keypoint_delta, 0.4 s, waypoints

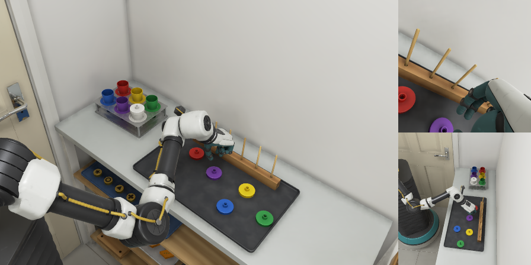R 96 865 842, 0 100 0, 77 0 63, 22, tips 15 29 124, 24 65 125, 7 66 125, -10 40 66, -22 39 60. Base. Camera 1815, 3 67 74, 100 -5 0

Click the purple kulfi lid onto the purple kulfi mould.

R502551497497500500507499503t500500500i500501500m500501500r500500499l500500499
